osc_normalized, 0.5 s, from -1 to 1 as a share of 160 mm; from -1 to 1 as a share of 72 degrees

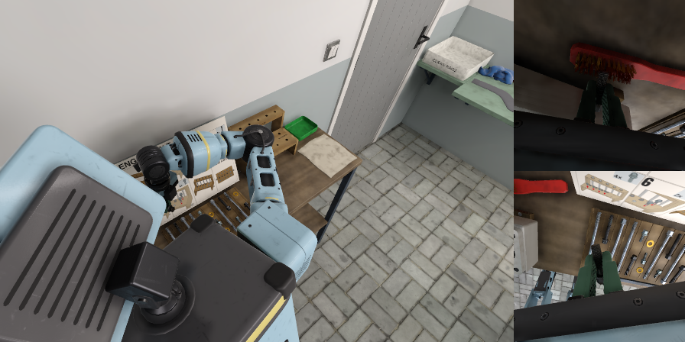R 400 -200 195, 0 0 -100, 31 -95 0, 10. L 458 35 52, -32 -5 -95, 11 -99 1, 11. Base. Camera -121 34 1002, 39 -52 -76, -75 -66 7

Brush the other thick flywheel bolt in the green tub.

[0.000, 0.000, 0.000, 0.000, 0.000, 0.000, 1.00, -0.024, 0.074, -0.002, 0.000, 0.000, 0.000, 1.00, 0.000, 0.000, 0.000]
